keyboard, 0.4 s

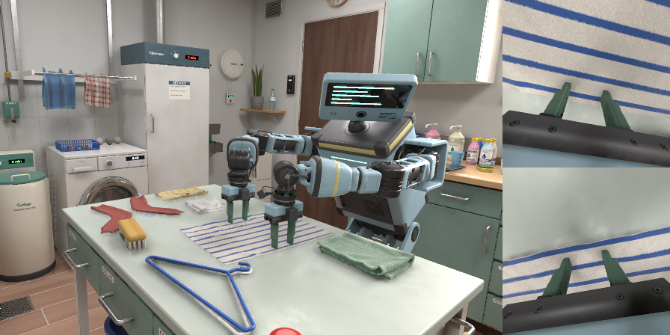R -35 427 1216, 0 100 0, 81 0 58, 50. L 107 427 1015, 1 100 -1, 82 0 58, 50. Base. Camera 1300, 1 20 98, 100 -3 0

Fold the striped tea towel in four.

R> x10 L> x10
